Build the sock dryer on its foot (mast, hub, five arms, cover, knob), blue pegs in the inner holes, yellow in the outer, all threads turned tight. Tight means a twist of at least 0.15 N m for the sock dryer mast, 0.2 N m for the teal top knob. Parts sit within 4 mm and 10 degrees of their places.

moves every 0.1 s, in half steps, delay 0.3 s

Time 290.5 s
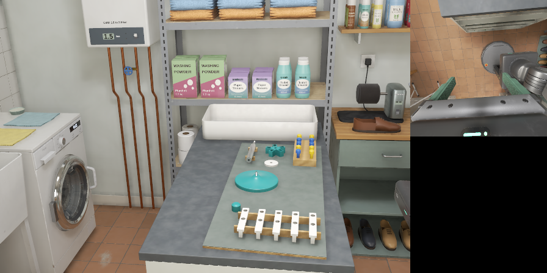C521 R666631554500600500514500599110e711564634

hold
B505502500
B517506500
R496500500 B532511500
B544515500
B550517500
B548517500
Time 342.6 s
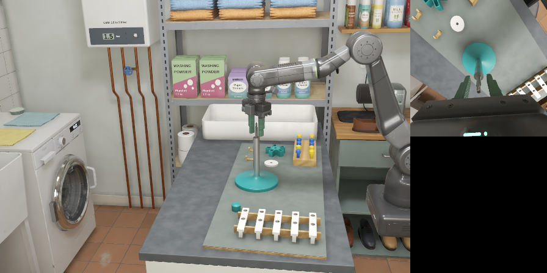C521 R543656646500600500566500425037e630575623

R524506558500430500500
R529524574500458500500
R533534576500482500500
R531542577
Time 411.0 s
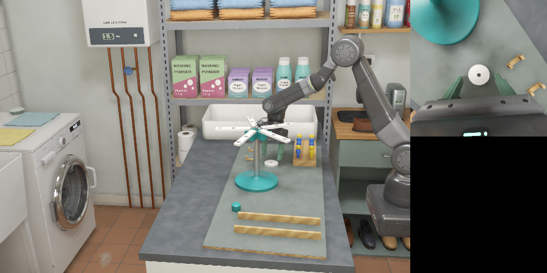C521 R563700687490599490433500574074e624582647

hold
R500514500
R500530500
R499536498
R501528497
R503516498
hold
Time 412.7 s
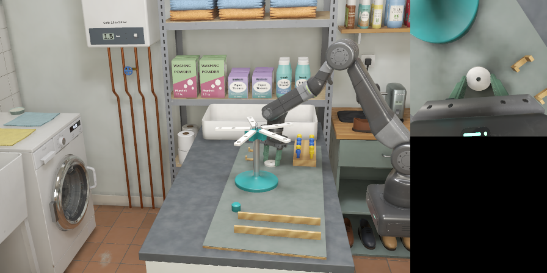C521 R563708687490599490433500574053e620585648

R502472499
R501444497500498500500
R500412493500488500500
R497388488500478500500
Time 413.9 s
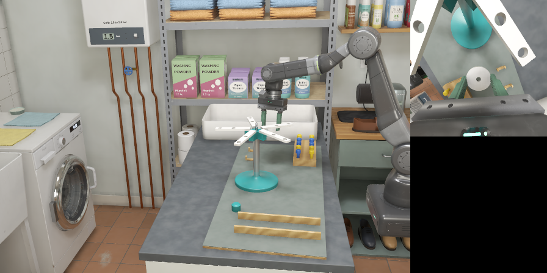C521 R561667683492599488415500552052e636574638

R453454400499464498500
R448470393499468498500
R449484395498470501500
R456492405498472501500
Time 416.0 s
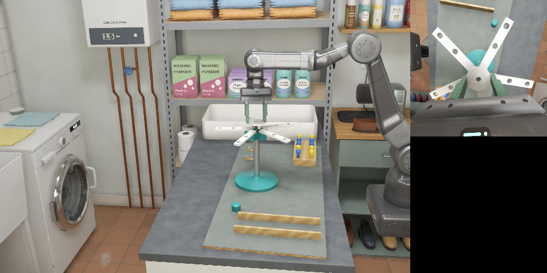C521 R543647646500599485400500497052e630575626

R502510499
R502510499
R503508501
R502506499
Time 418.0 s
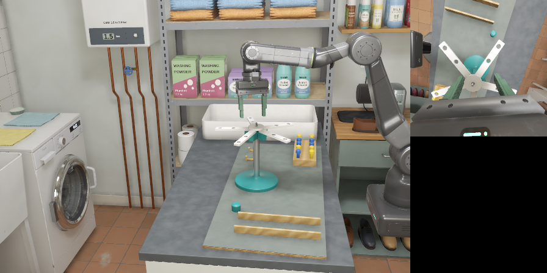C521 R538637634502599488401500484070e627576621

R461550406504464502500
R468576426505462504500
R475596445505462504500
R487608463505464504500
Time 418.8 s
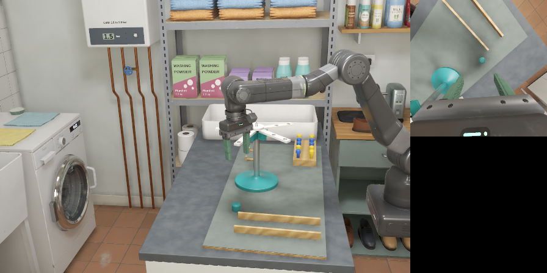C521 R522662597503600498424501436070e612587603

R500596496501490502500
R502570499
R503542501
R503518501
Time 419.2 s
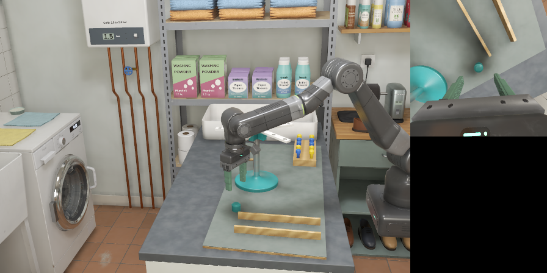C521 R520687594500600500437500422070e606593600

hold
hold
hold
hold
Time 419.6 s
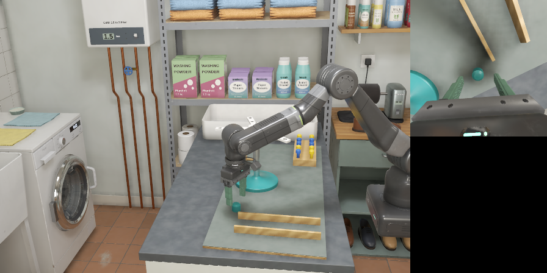C521 R520698593500600500438500421070e602597599

R502496503
hold
R502496503
hold
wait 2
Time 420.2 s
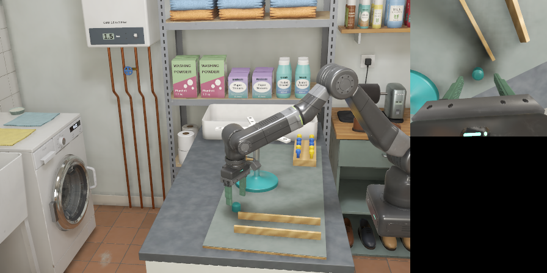C521 R520698594500600500438500421070e602597599

R502520503500500500478
R503540505
R502546503
R503538501
R503520501
hold
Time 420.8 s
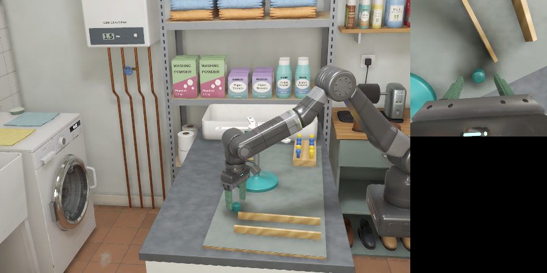C521 R520703594500600500438501421070e601598599

hold
hold
hold
R501498502498500501460
R501498502498500501460
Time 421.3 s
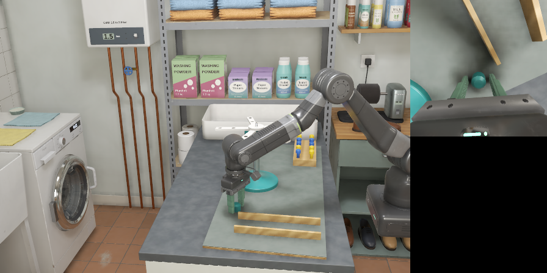C521 R520707594500600500438501421048e599600598

R503498501500500500460
R503500501500500500462
hold
hold
R503486501
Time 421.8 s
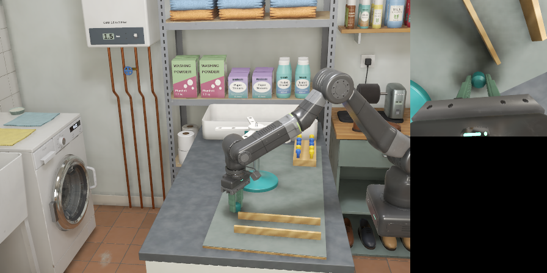C521 R520707594500600500438500421031e599600598

R503460501
R506428501500498500500
R511398498500494500500
R516382495500492500500
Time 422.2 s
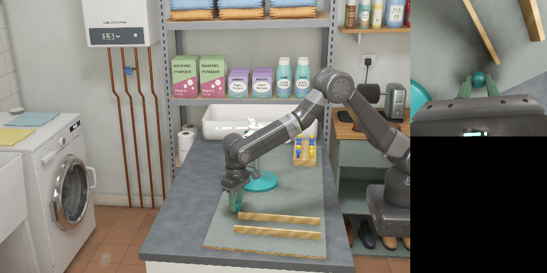C521 R520706594500600500438500421031e599600598

R519378493500490500500
R522380494500490500500
R520380495500490500500
R520380495500490500500
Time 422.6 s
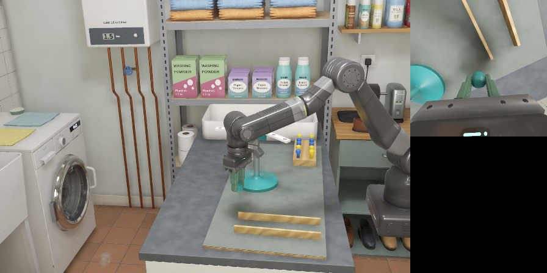C521 R522684593500600500442500419031e607592600

R520380495502490499500
R523384507502488499500
R526392531500486500500
R530418564500486500500
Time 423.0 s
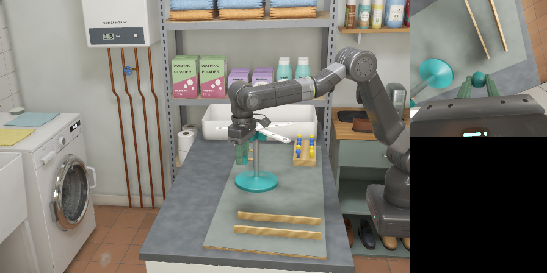C521 R526658592500600500448500414031e617584601

R533452595500488500500
R533482611499490498500
R533494618500490500500
R531498619500488500500
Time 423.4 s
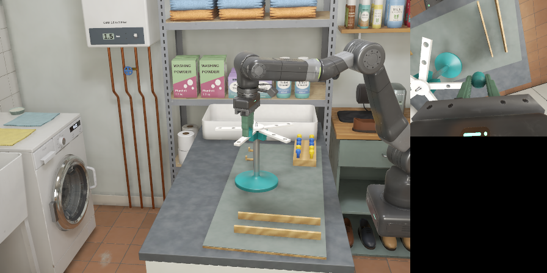C521 R532638601499600501457500410031e624579605

R531498619502488499500
R529504616502490499500
R529508609501492502500
R523518582501494502500
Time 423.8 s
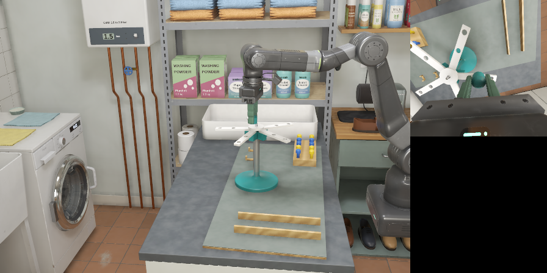C521 R538637626500600500465500406031e630575615

R514532541502496499500
R504532510502498499500
R502516499
hold
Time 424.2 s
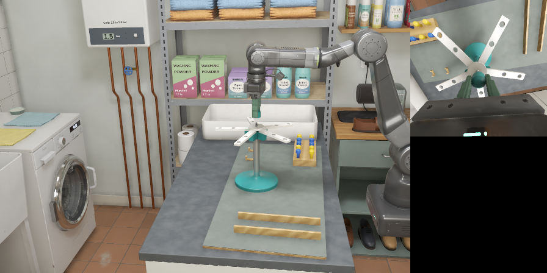C521 R543640646500600500470500405031e633574622

hold
hold
hold
hold
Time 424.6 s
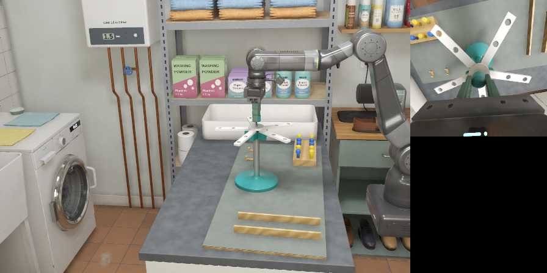C521 R543643647500600500471500404031e632574623

R501500497
hold
hold
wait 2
R503502501
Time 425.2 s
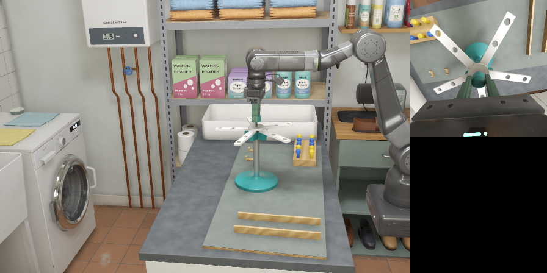C521 R543644646500600500470500404031e632574622

R503504501
R502508499
R502510499
R502510499
R503510501
R503510501
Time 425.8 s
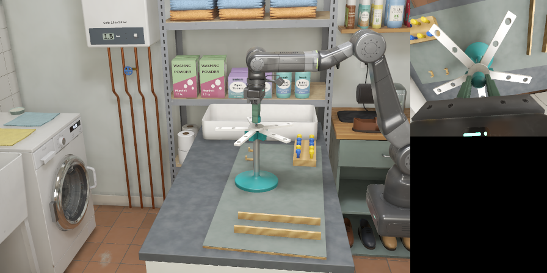C521 R543645646500600500470500404031e632574622

R503508501
R503504498
hold
hold
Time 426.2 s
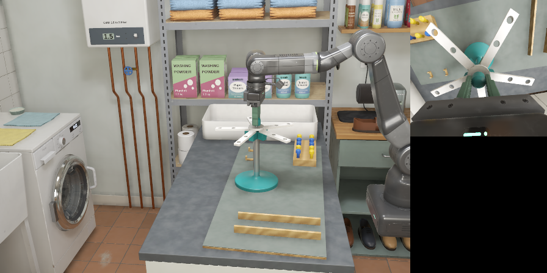C521 R543647646500600500470500404031e632574623

R502502499500536500500
R502504499500574500500
R502504499500600500500
R503504501500612500500
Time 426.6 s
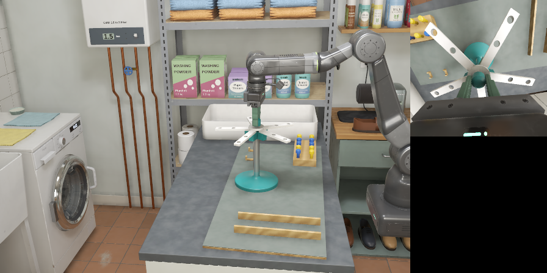C521 R543648646500600500468500405031e632574623

R503504501500616500500
R502504499500618500500
R502504499500618500500
R502504499498618501500
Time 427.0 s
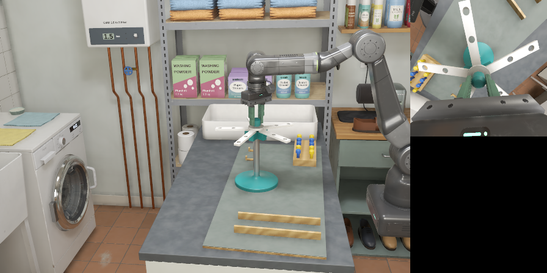C521 R543648646500600500412500452031e631574623

R502504499498618501500
R502504499498620501500
R502504499498620501500
R502504499498618501500
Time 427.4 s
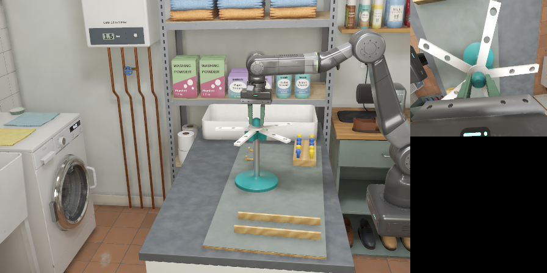C521 R543648646500600500407500536031e631574623

R502504499500618500500
R502504499500618500500
R502504499498618501500
R502504499498618501500
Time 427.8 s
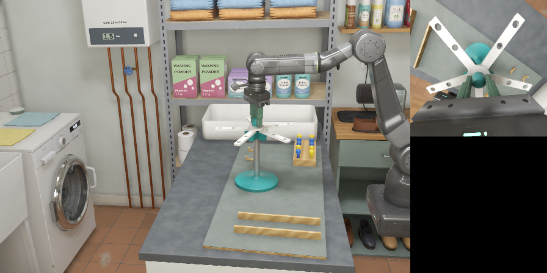C521 R543648646500600500467500594031e631574623

R502504499498618501500
R502504499498618501500
R502504499498620501500
R502504499498620501500
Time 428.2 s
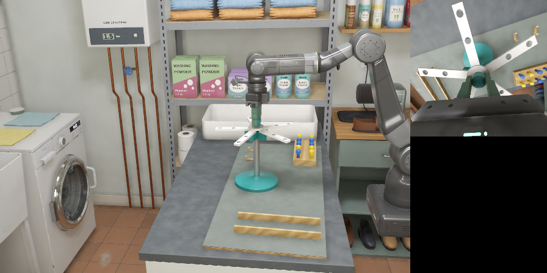C521 R543648646500600500551500586031e631574623

R502504499498618501500
R502504499499618503500
R502504499499618503500
R502504499499618503500
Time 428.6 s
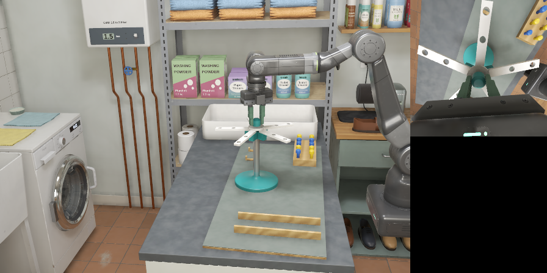C521 R543648646500600500599500516031e631574623

R502504499499618503500
R502504499500618500500
R502504499500608500500
R502504499500590500500
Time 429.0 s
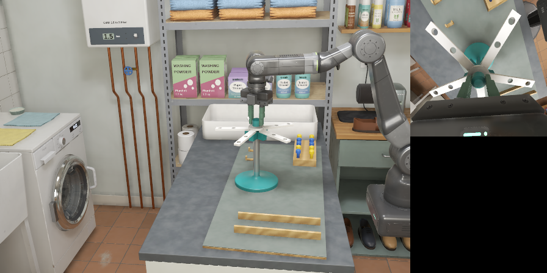C521 R543648646500600500577500436031e631574623

R503504501500554500500
hold
hold
hold
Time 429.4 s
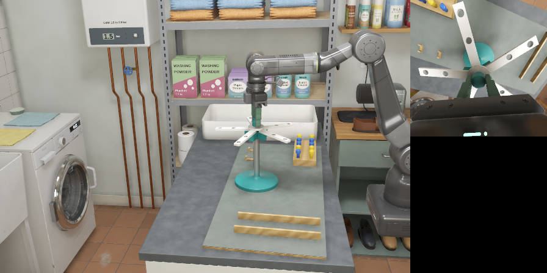C521 R543648646500600500516500401031e631574623

R502498499
hold
hold
hold
R503498501500500500511
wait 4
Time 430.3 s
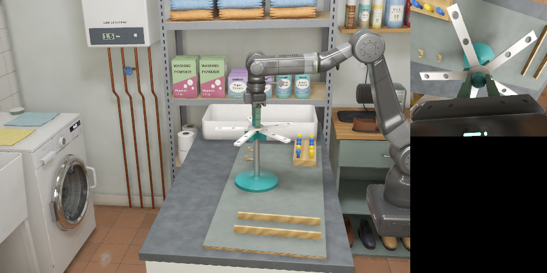C521 R543648646500600500512500401031e631574623

hold
R502500499500486500500
R502502499501454502500
R502504499501422502500
R504502500500398500500
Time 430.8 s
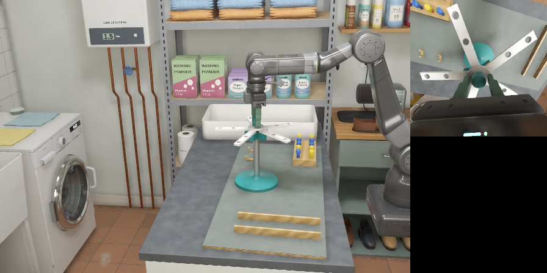C521 R543648646500600500512500401042e631574623

R503500501500386500500
R502498499500384500500
R502498499500384500500
R502498499500382500500
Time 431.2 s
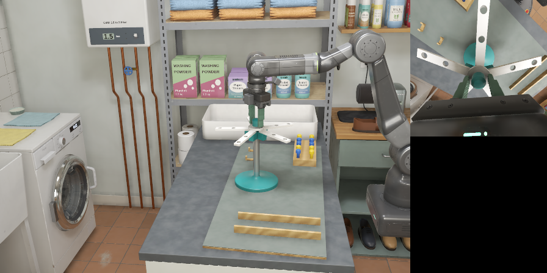C521 R543649646500600500560500420042e632574623

R503498501500382500500
R503498501500382500500
R503500501500384500500
R502500499503384501500
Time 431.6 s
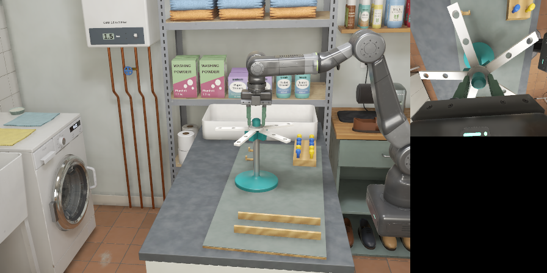C521 R543648646500600500600500494042e632574623

R502498499503382501500
R503498498500382500500
R503498501500382500500
R503500501500382500500
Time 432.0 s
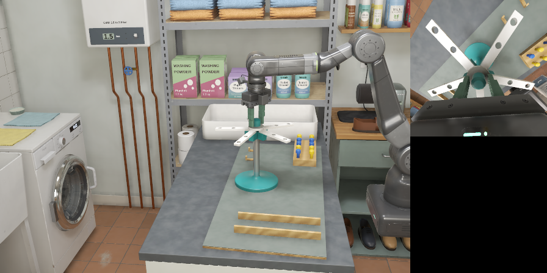C521 R543649646500600500569500572042e632574623

R502498499500384500500
R502498499502384499500
R503498501502382499500
R503500501500382500500
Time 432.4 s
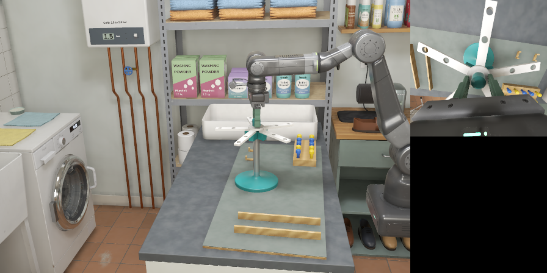C521 R543648646500600500488500599042e632574623

R503500501500382500500
R502498499501382502500
R502498499501384502500
R502498499500384500500
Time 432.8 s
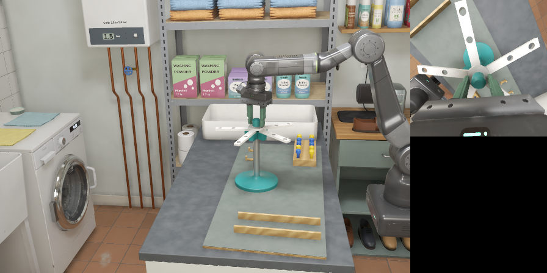C521 R543648646501600500417501555042e631574623

R503498501500382500500
R503500501500382500500
R503498501500388500500
R502498499500398500500
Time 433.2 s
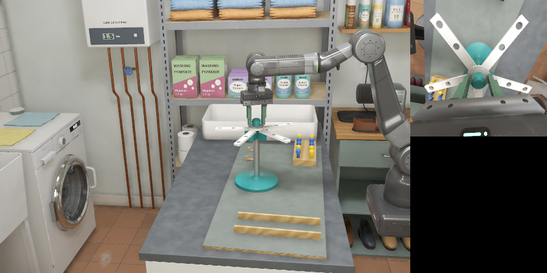C521 R543648646500600500404500472042e631574623

R502498499501422502500
R502500499501458502500
hold
hold
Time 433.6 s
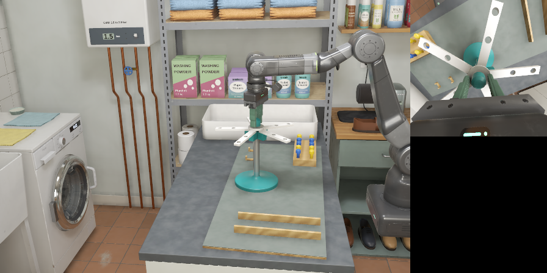C521 R543648646500600500455500411042e631574623

hold
R503498501500500500460
hold
hold
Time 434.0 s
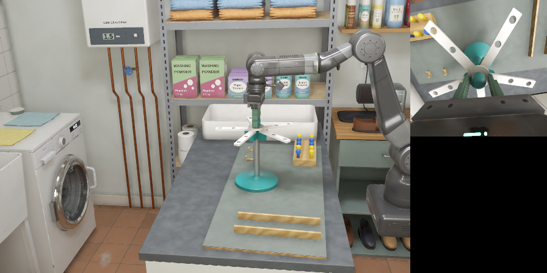C521 R543649646500600500473500404042e632574623

hold
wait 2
R502498499500514500500
R502498499500548500500
R503498501500580500500
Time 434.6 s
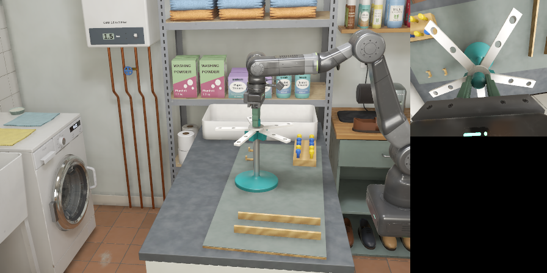C521 R543649646500600500473500404031e631574623

R504498500500602500500
R504498500500614500500
R502498499498616501500
R502498499498616501500
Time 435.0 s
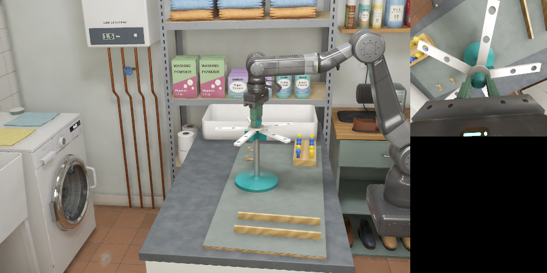C521 R543649646500600501436500423031e631574623

R502498499498618501500
R502498499498618501500
R502498499498618501500
R502498499498618501500
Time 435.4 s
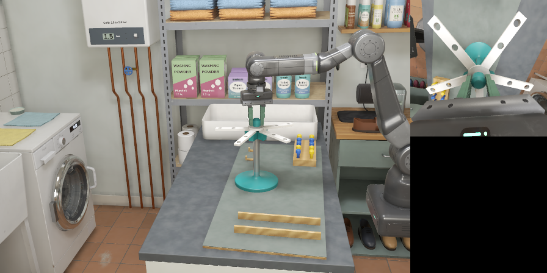C521 R543649646501600501400501499031e631574623

R502498499500618500500
R502498499501618502500
R502498499501618502500
R503498501500618500500
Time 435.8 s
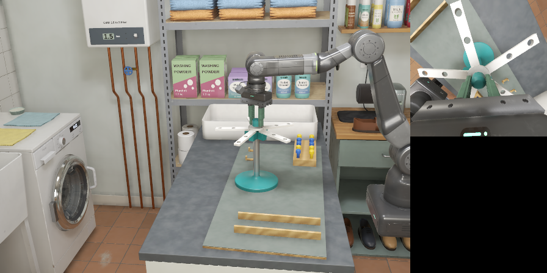C521 R543649646501600500435501576031e631574623

R503498501501616502500
R502498499501616502500
R502498499500618500500
R503498501500618500500
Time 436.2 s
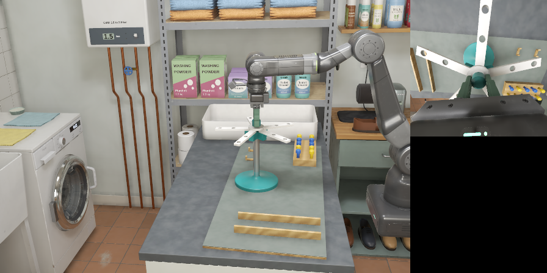C521 R543649646501600499517500599031e631574623

R503498501500618500500
R503498501500618500500
R503498501500618500500
R503498501500618500500
